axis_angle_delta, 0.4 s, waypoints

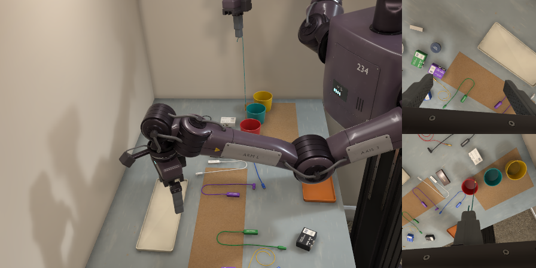R 204 -500 1163, 4 17 -98, -86 -50 -12, 0. L 635 -12 1027, 0 0 -100, 0 -100 0, 110. Base. Camera 786 695 1729, -26 -76 -60, -92 38 -7

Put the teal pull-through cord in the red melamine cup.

right position: 0.2 6.5 -0.1; rotation: 0.83 -0.44 0.34 9.3; gripper: 0.0
left position: 0.0 0.0 0.0; rotation: -0.69 -0.72 -0.05 0.1
base: 0.0 0.0 0.0
